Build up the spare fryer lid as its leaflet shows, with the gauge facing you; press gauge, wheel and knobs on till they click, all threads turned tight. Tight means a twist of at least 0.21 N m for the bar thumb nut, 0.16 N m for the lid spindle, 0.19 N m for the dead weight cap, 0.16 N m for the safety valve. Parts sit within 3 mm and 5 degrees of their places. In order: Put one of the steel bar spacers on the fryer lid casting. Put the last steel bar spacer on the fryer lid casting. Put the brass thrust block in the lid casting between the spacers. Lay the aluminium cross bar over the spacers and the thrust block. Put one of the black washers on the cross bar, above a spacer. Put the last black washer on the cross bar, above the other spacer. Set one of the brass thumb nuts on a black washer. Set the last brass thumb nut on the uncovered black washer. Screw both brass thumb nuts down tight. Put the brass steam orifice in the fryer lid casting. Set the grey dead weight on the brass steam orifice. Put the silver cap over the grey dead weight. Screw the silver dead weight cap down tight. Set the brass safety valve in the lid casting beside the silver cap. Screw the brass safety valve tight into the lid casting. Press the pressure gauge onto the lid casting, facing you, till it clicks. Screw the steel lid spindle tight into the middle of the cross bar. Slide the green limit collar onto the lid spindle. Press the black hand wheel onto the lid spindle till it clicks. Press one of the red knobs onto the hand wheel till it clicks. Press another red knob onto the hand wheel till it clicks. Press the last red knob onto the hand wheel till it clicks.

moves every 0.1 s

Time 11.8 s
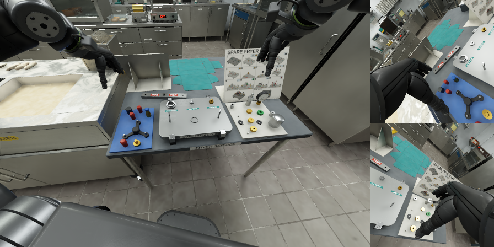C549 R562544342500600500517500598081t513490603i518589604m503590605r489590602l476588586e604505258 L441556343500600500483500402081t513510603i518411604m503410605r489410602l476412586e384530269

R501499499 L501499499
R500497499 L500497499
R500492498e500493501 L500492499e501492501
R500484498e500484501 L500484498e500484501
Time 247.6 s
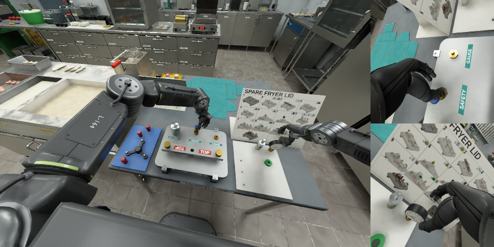C549 R622629333500600500516500599061t512503604i520576605m505576605r492533556l482533550e629558240 L523634354471593476429463440031t517480604i520436605m505437605r492466555l482467549e458555317

L489499503t492510500
L491499505t491508499
L493499506t492502499
L497499506t496498500
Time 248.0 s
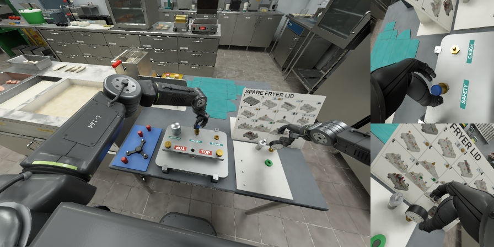C549 R622629333500600500516500599061t512503604i520576605m505576605r492533556l482533550e630558240 L521634356471593476429463440043t509492604i520436605m505437605r492466555l482467549e457556317

L499499506t499497500
L500499505t504495501
L502499504t505493500
L504500504t506492500
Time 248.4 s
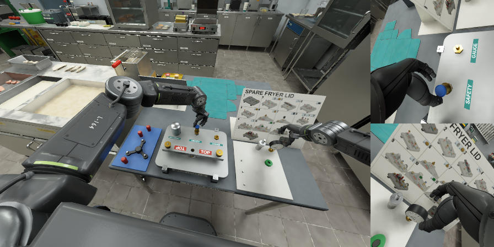C549 R622629333500600500516500599061t512503604i520576605m505576605r492533556l482533550e629558240 L521634358471593476429463440043t509492604i520436605m505437605r492466555l482467549e458557317

L506500503t505490500
L508499501t505488500
L509499499t506486500
L509499496t508485499
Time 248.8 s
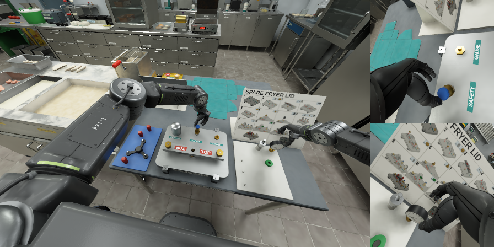C549 R623629333500600500516500599061t512503604i520576605m505576605r492533556l482533550e630558240 L523634359471593476429463440043t506492604i520436605m505437605r492466555l482467549e461558316

L509499493t511484499
L507500491t514485499
L505500489t516490499
L502500488t517496500e500497500
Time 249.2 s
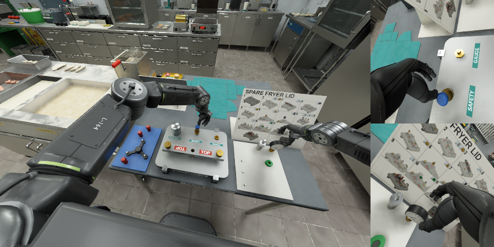C549 R623629332500600500516500599061t512503604i520576605m505576605r492533556l482533550e630558239 L525634358471593476429463441026t506475602i520436605m505437605r492466555l482467549e462557316

L498499489t511504501e499496501
L496499493t497509502e497497500
L494500494t493509502e495497500
L493500496t492507501e497498501
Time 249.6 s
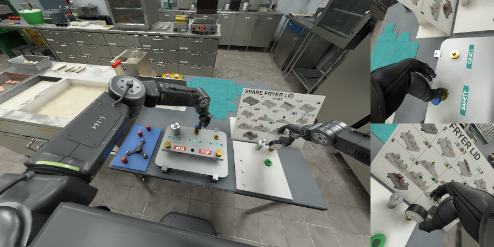C549 R622629333500600500516500599061t512503604i520576605m505576605r492533556l482533550e629558240 L524634355471593476429463440030t518480604i520436605m505437605r492466555l482467549e460556317

L492500497t493506500
L491499500t493506500
L490499502t492507500
L491499503t491506500
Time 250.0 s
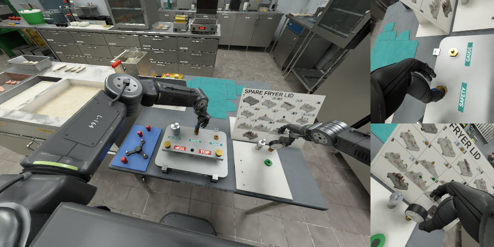C549 R622629333500600500516500599061t512503604i520576605m505576605r492533556l482533550e629558240 L522634354471593476429463440036t517485605i520436605m505437605r492466555l482467549e457555317

L493499503t491503500
Lt492499499
Lt496497499
Lt498496499
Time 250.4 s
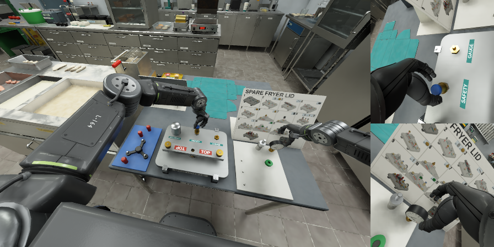C549 R622629333500600500516500599061t512503604i520576605m505576605r492533556l482533550e630558240 L521634355471593476429463440041t508490604i520436605m505437605r492466555l482467549e457555317

Lt501495500
L499499500t502494500
L498499502t503493500
L498499504t504493500
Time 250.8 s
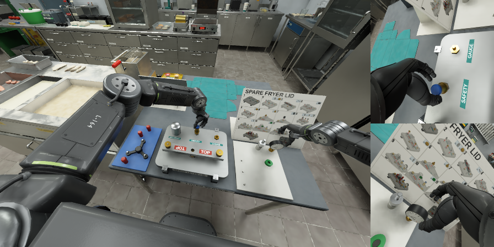C549 R623628333500600500516500599061t512503604i520576605m505576605r492533556l482533550e630558240 L521634355471593476429463440040t509489604i520436605m505437605r492466555l482467549e457555317

L499499506t504492500
L501499507t503491500
L503499506t502489500
L504499506t501487499
